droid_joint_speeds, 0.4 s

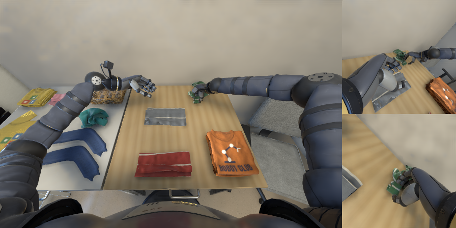R joints 91 31 -122 75 60 -29 58, 689 -178 858, 7 1 -100, 97 23 7, 37, tips 15 21 124, 21 73 125, 4 73 125, -13 73 122, -28 75 109. L joints 45 45 -41 98 97 -51 31, 555 95 1030, -25 -80 -54, -95 30 0, 36, tips 15 -22 125, 21 -73 125, 4 -73 125, -13 -73 122, -27 -75 109. Torso joints 703. Base. Head 0 52. Camera 126 0 1407, 61 0 -79, 0 -100 0

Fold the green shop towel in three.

[-0.03, -0.02, 0.00, -0.06, 0.01, 0.03, -0.02, 0.60, 0.000, 0.000, 0.000, 0.000, 0.000, 0.000, 0.000, 0.000, 0.000, 0.000, 0.000, 0.000, 0.000, 0.000, 0.000, -0.03, -0.02, 0.03, -0.03, 0.07, 0.01, -0.04, 0.62, 0.000, 0.000, 0.000, 0.000, 0.000, 0.000, 0.000, 0.000, 0.000, 0.000, 0.000, 0.000, 0.000, 0.000, 0.000, 0.000, 0.000, 0.000, 0.000, 0.00, 0.00]
